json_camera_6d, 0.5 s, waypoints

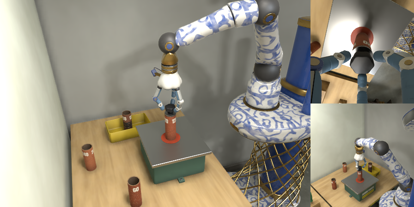R 59 10 1021, 4 86 50, 98 -13 13, 44, tips 0 -30 146, 26 15 146, -27 15 146. Base. Camera 1551, -4 -86 -50
{"arm": {"position": [0.059, 0.010, 1.021], "rotation": [-0.179, -0.489, 0.854, 0.983, -0.128, 0.132], "gripper": 0.044, "thumb": [0.000, -0.030, 0.146], "index": [0.026, 0.015, 0.146], "middle": [-0.027, 0.015, 0.146]}, "base": [0.000, 0.000, 0.000]}

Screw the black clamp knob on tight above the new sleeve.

{"arm": {"position": [0.059, 0.010, 1.022], "rotation": [-0.462, -0.430, 0.776, 0.886, -0.267, 0.379], "gripper": 0.052, "thumb": [0.000, -0.033, 0.146], "index": [0.030, 0.017, 0.146], "middle": [-0.029, 0.017, 0.146]}, "base": [0.000, 0.000, 0.000]}
